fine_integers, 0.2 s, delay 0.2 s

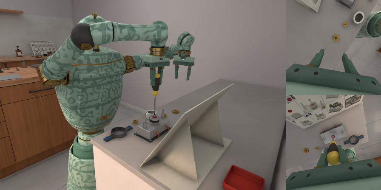R 499 50 251, 0 0 -100, -14 -99 0, 29. L 460 348 221, 0 0 -100, -98 -22 0, 58. Base. Camera 960 -549 447, -63 70 -32, 74 67 2
49878,5009,25051,31322,-2252,14,2885,45958,34828,22121,24481,-19644,66,5823,0,0,0

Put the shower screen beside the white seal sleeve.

49976,5061,24699,31087,4307,-20,1913,45999,34830,22122,24481,-19644,65,5823,13,-17,3
